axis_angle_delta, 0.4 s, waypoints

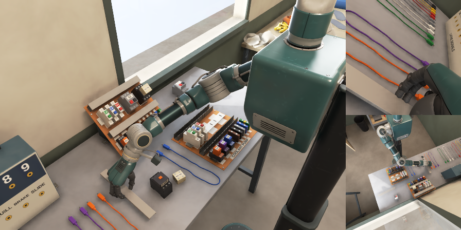R 416 306 45, 1 2 -100, 4 100 2, 26, tips 15 23 125, 24 64 125, 7 64 125, -10 40 63, -21 39 57. Base. Camera -97 597 883, 51 -56 -65, -75 -66 -3

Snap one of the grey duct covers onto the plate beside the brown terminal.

position: -1.5 -8.8 7.5; rotation: 0.00 0.02 -1.00 15.2; gripper: 1.2; thumb: 0.1 1.6 -0.4; index: -0.1 -1.0 -0.3; middle: -0.1 -0.8 -0.3; ring: 0.0 0.0 -0.4; little: 0.0 0.0 -0.3
base: 0.0 0.0 0.0
